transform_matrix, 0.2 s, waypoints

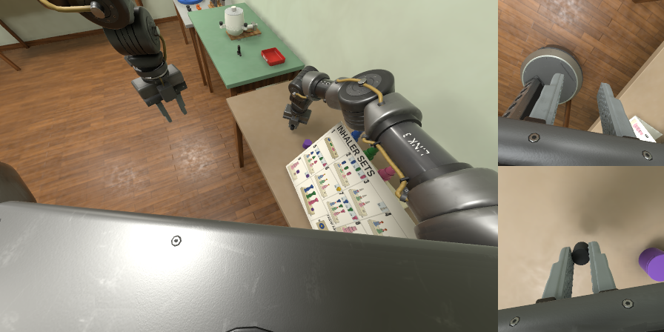R 702 -161 906, 21 -7 -98, -29 -96 1, 19. L 471 262 1170, 0 0 -100, 71 -71 0, 40. Camera 115 7 1539, 47 4 -88, 9 -100 0
right matrix: 0.935 -0.288 0.205 0.702 -0.280 -0.957 -0.068 -0.161 0.216 0.006 -0.976 0.906; gripper: 0.019
left matrix: 0.707 0.708 0.003 0.471 0.708 -0.707 -0.002 0.262 0.001 0.003 -1.000 1.170; gripper: 0.040

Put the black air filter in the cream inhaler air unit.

right matrix: 0.927 -0.322 0.193 0.694 -0.315 -0.947 -0.067 -0.205 0.205 0.001 -0.979 0.939; gripper: 0.015
left matrix: 0.705 0.709 0.003 0.471 0.709 -0.705 -0.001 0.261 0.002 0.003 -1.000 1.171
